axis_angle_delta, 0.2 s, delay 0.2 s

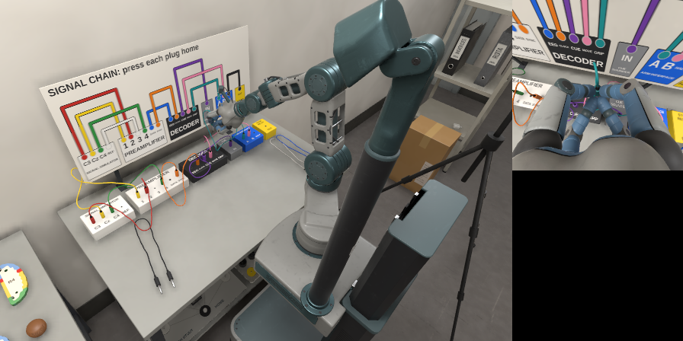R 647 -87 210, 73 12 -67, -32 -80 -50, 8, tips 0 -18 155, 17 0 156, 0 9 152, -9 0 152. Base. Camera -173 575 965, 48 -54 -70, -71 -70 6

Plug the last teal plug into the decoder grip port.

position: -1.8 -0.2 -9.7; gripper: 0.0; thumb: 0.0 1.5 -0.7; index: -2.3 0.0 -1.4; middle: 0.0 -1.4 -1.0; ring: 1.4 0.0 -1.0
base: 0.0 0.0 0.0
